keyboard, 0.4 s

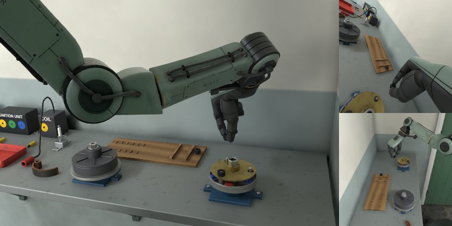R 131 364 844, 6 100 6, -31 -4 95, 4, tips 20 40 148, 21 74 150, 8 53 78, -14 51 70. Base. Camera 493, -2 34 94, 100 5 0

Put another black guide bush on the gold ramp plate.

> d35 f8 s81 x4
